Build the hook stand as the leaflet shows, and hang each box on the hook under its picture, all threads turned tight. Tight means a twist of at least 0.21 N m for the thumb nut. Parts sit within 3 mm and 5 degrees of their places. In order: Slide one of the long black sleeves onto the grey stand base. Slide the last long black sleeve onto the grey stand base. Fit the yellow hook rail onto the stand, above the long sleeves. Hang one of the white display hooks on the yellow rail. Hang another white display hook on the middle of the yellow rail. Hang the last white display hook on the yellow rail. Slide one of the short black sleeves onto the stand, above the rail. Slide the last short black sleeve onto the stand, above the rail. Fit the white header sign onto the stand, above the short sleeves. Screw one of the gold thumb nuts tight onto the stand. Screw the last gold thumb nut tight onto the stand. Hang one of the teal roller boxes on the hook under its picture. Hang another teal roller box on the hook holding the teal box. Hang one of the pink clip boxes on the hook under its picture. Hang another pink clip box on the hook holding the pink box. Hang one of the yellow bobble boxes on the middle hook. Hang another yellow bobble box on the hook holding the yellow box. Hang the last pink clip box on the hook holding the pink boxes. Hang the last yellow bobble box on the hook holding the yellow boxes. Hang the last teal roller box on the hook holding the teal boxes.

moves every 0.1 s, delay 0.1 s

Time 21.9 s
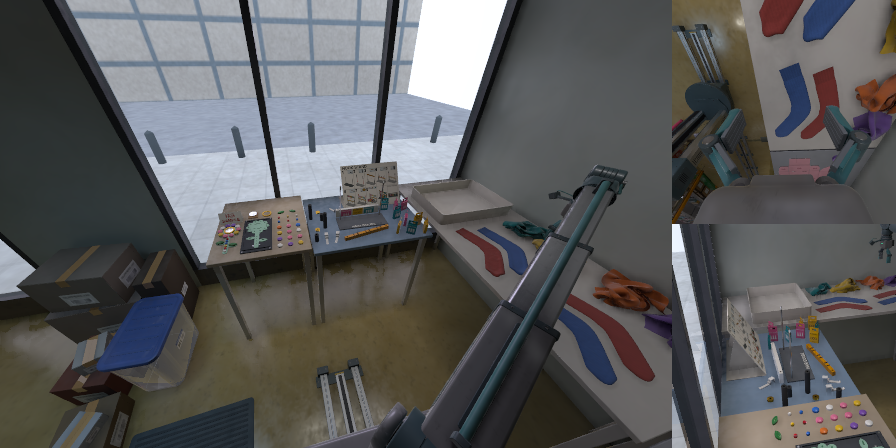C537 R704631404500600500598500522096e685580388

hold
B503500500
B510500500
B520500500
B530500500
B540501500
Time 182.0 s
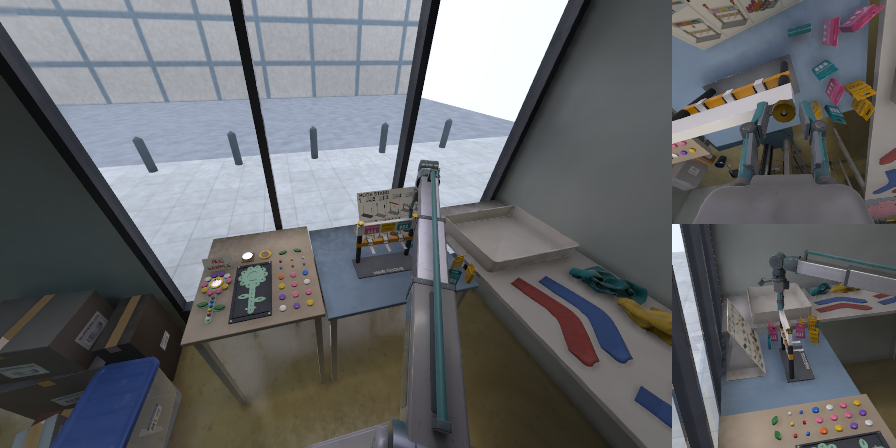C537 R595649470500600500600500503039e589596446

R500500500500421500500
R500500500500421500500
R500500500500422500500
R500500500500422500500
R500500500500422500500
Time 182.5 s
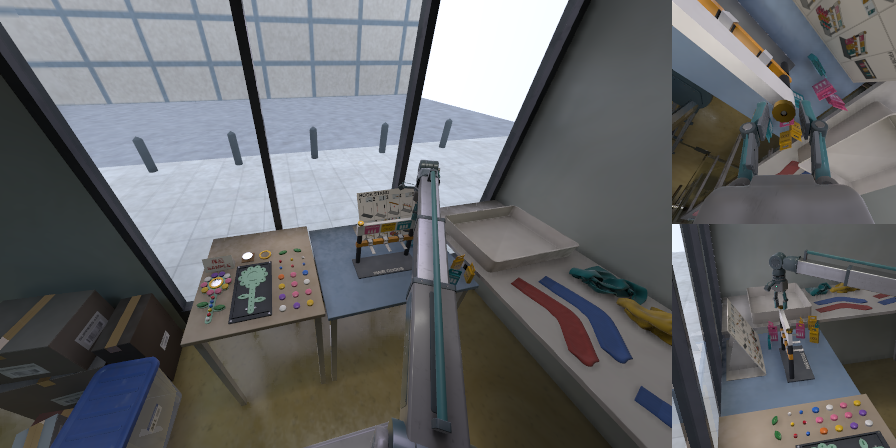C537 R595649470500600500542500591039e589596446

R500500500500422500500
R500500500500422500500
R500500500500421500500
R500500500500429500461
R500500500500471500500
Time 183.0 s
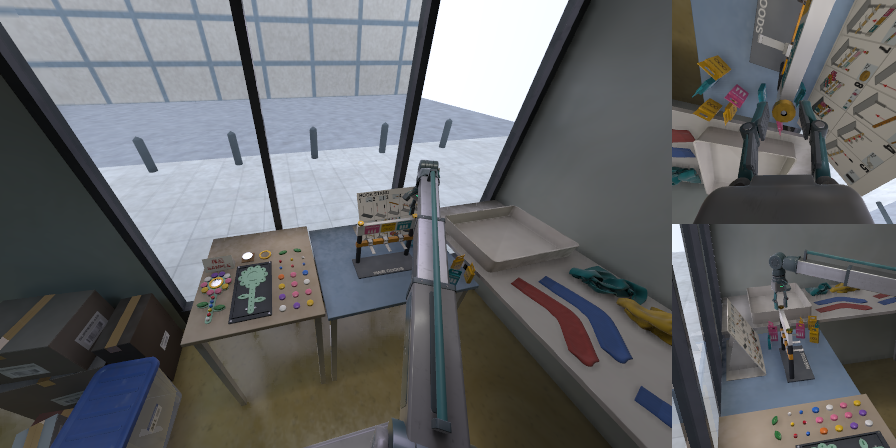C537 R595649470500600500438500578039e589596446

R500500500500518500500
R500500500500554500500
R500500500500571500500
R500500500500576500500
R500500500500578500500
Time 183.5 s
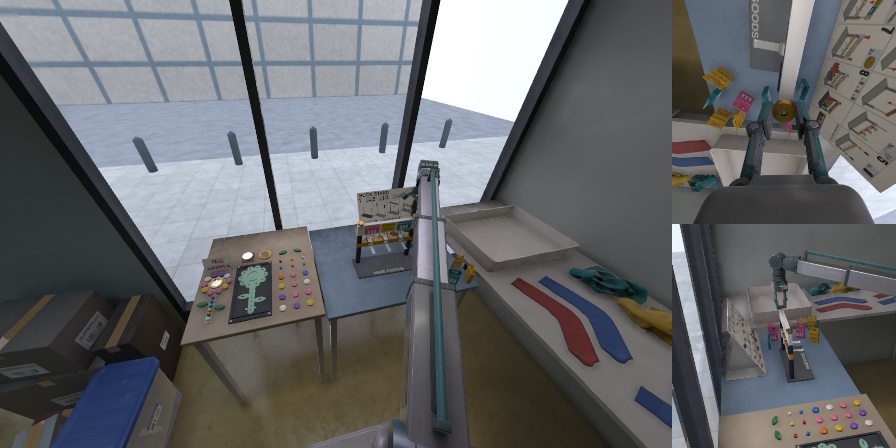C537 R595649470500600500471500596028e589596446

R500500500500578500500
R500500500500579500500
R500500500500578500500
R500500500500578500500
R500499500500578500500
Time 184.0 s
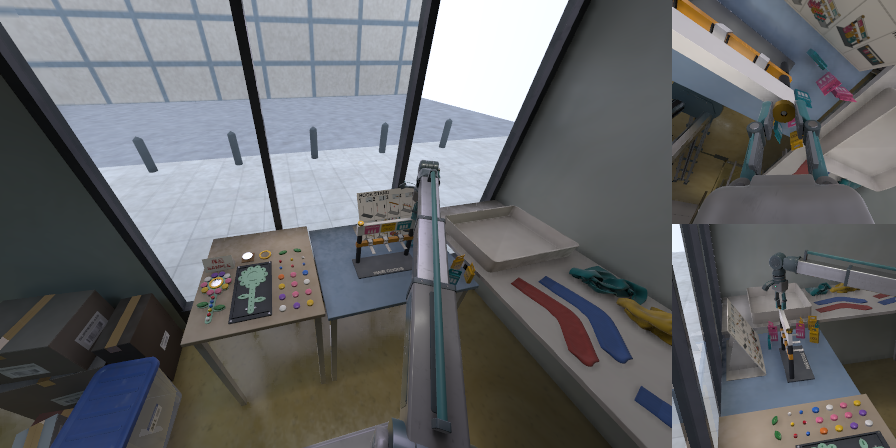C537 R595649469500600500572500569027e589597446

R500499501500579500500
R500499501500579500500
R500499501499579500500
R500499501499578500500
R500499500500578500500
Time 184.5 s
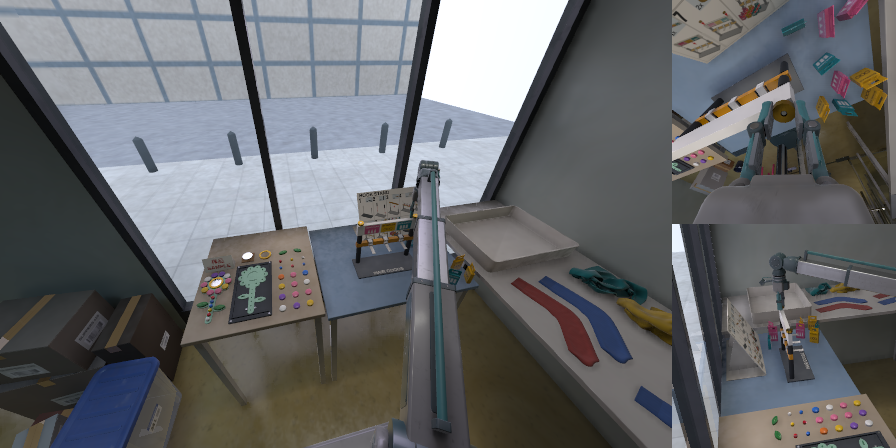C537 R595649470500600500594500466027e589597446

R500499500500578500500
R500499500500579500500
R500499500500579500500
R500499500500578500500
R500499500500578500500
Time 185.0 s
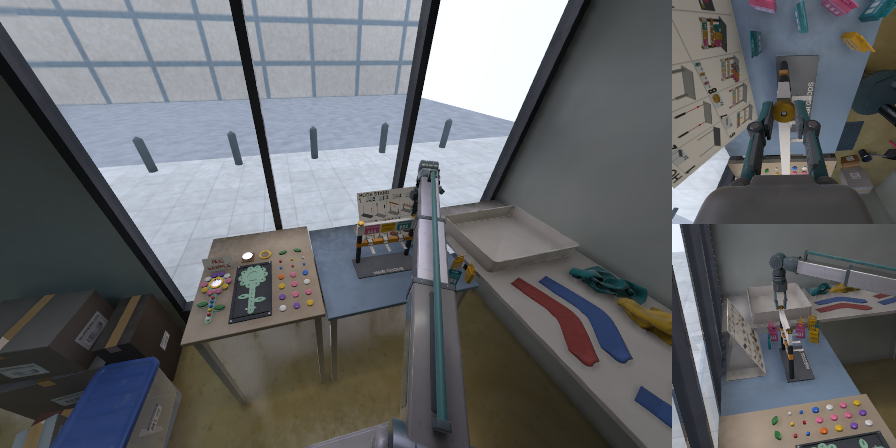C537 R595649469500600500512500401027e589597446

R500499500500578500500
R500499500499579500500
R500499500499579500500
R500499500499579500500
R500499500499574500500
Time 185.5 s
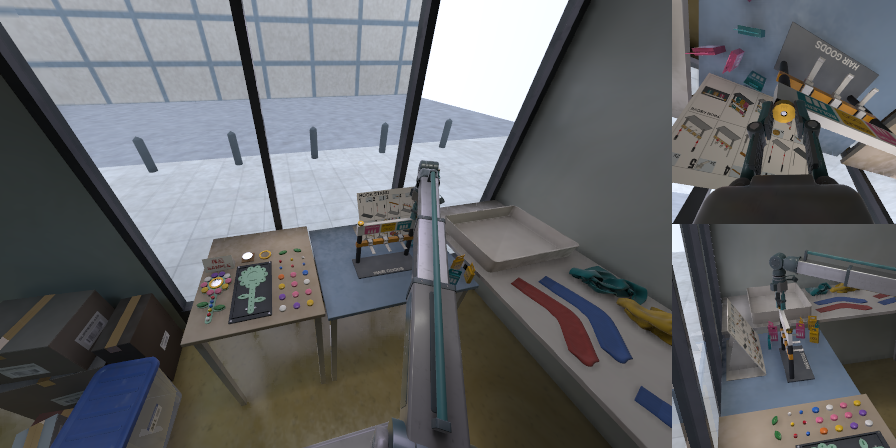C537 R595649470500600500416500445027e589597446

R500499500499554500500
hold
hold
hold
R500499500500501500500
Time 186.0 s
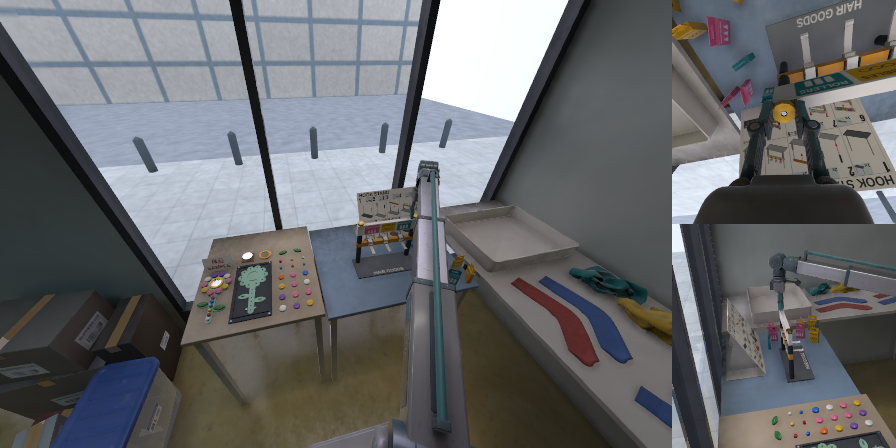C537 R595649470500600500400500500027e589597446

hold
hold
R500499500500476500512
R500499500500451500500
R500499500500432500500
R500500500500425500500
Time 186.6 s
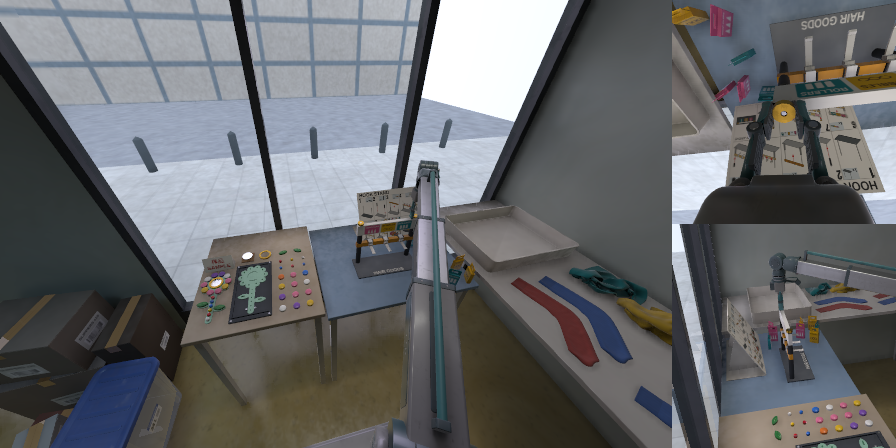C537 R595649470500600500402500479031e589597446

R500501500500423500500
R500501500500422501500
R500500500500421500500
R500500500500421500500
R500500500500422500500
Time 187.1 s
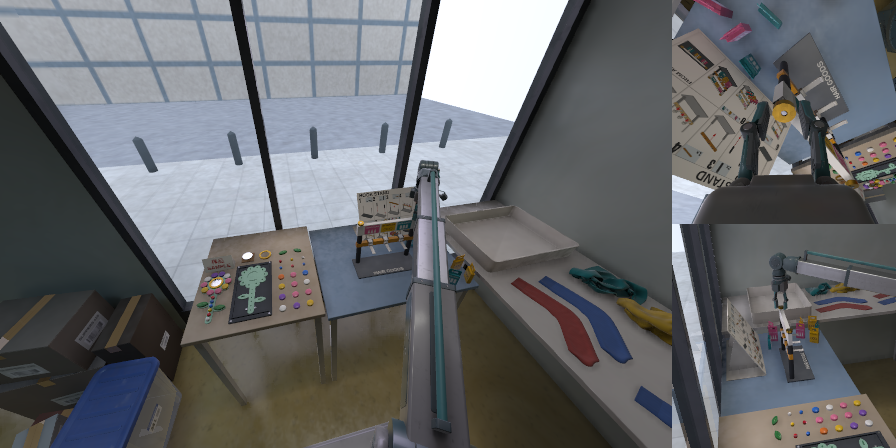C537 R595649470500600500472500404039e589597446

R500500500500422500500
R500500500500422500500
R500500500500422500500
R500500500500422500500
R500500500500421500500
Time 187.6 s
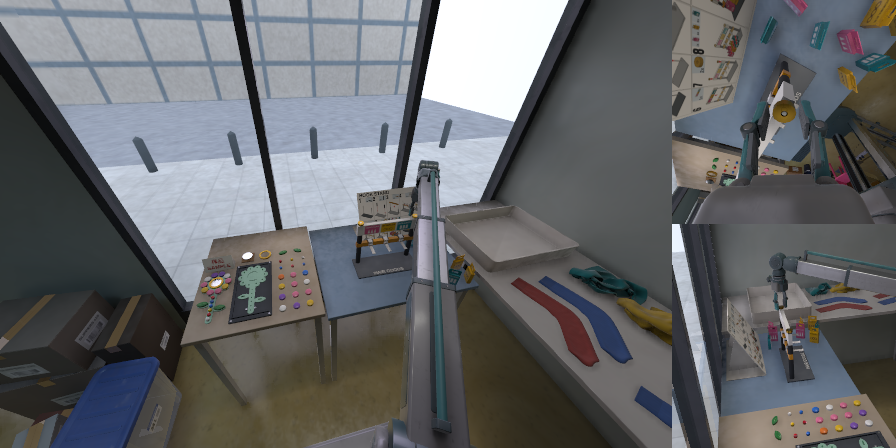C537 R595649470500600500573500432039e589597446

R500500500500421500500
R500500500500422500500
R500500500500422500500
R500500500500422500500
R500500500500422500500
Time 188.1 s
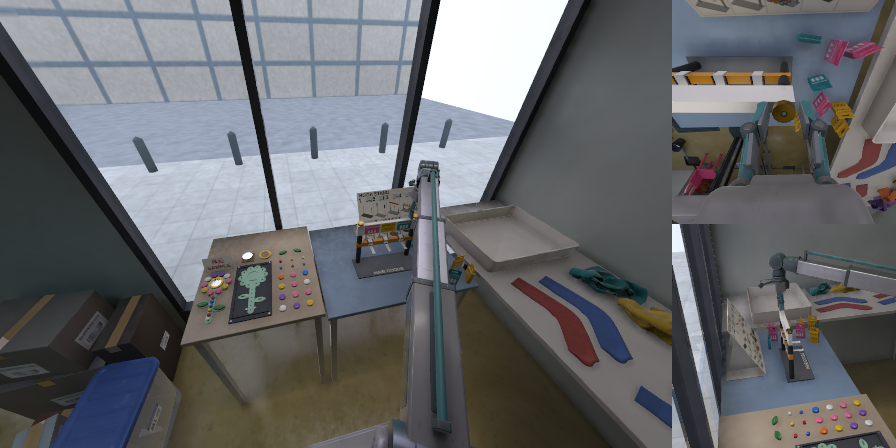C537 R595649470500600500594500535039e589597446

R500500500500422500500
R500500500500421500500
R500500500500421500500
R500500500500422500500
R500500500500422500500
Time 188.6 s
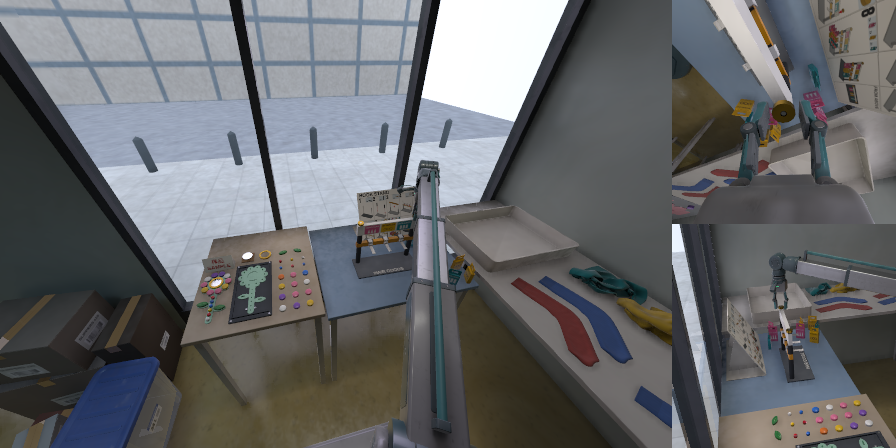C537 R595649470500600500510500600039e589597446

R500500500500422500500
R500500500500430500461
R500500500500471500500
R500500500500518500500
R500500500500554500500
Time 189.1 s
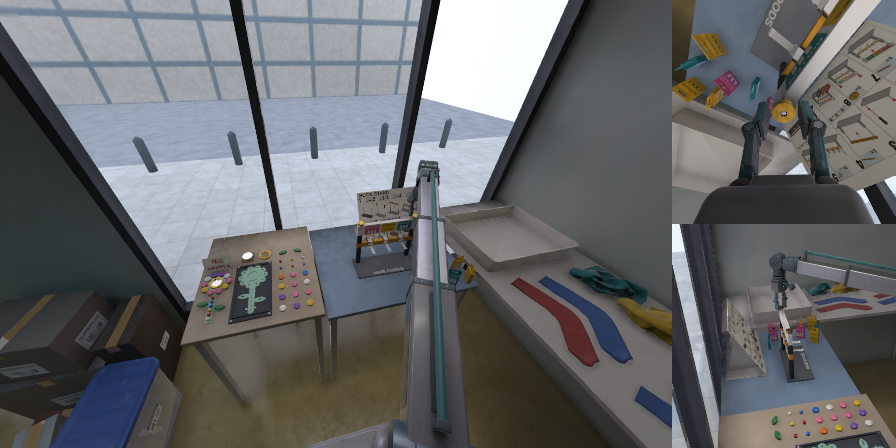C537 R595649470500600500424500565032e589597446

R500500500500571500500
R500500500500576500500
R500500500500578500500
R500500500500578500500
R500500500500578500500
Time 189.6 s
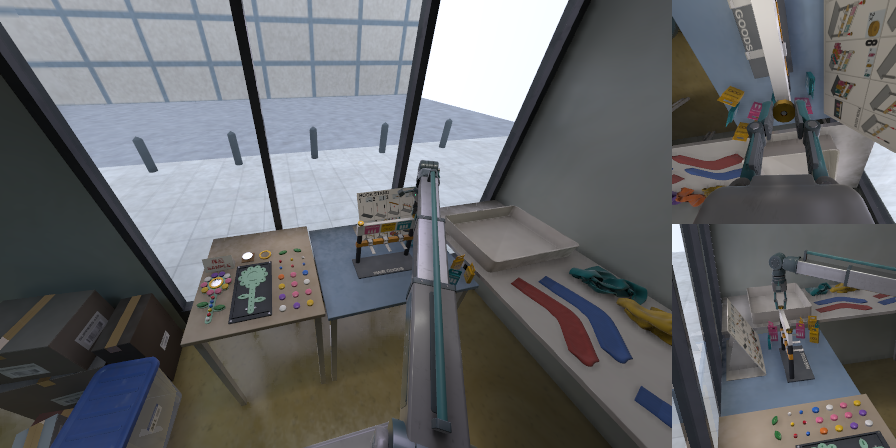C537 R595649470500600499504501600027e589597446

R500500500500578500500
R500500501500578500500
R500500501500579499500
R500499501500579499500
R500499501500578500500
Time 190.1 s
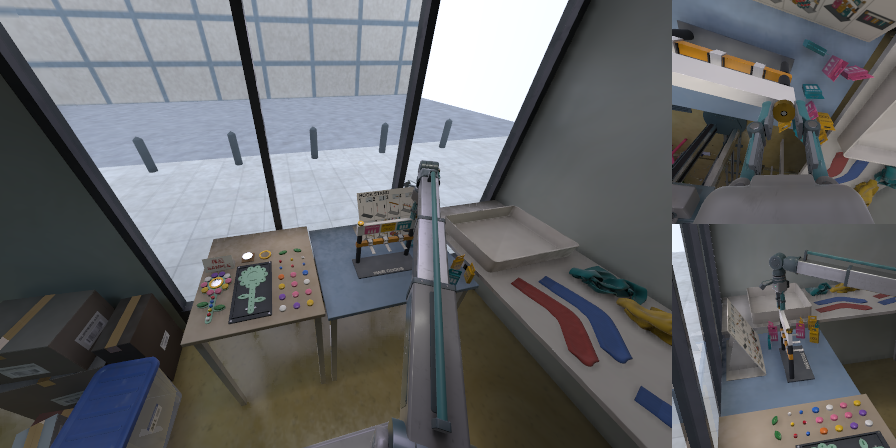C537 R595650470499600500591500542027e589597446

R500499501500578500500
R500499501499578500500
R500499501499579500500
R500499501499579500500
R500499501499578500500
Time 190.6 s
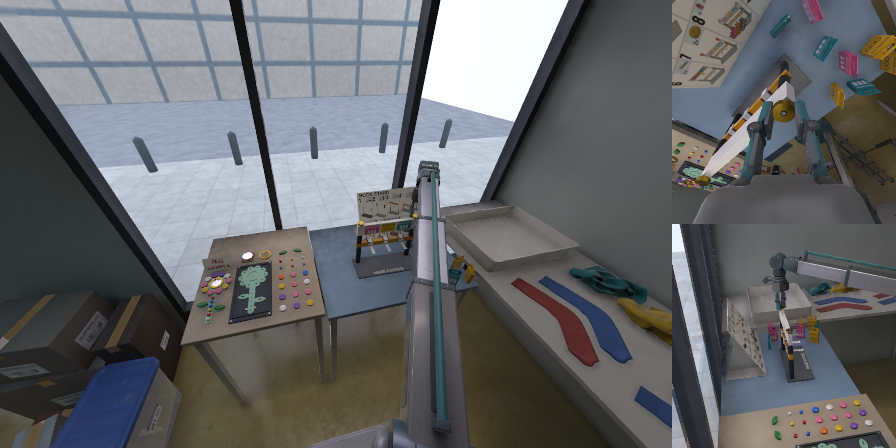C537 R595650470500600500578500437027e589597446

R500499501499578500500
R500499501499578500500
R500499500499579500500
R500499500499579500500
R500499500499579500500
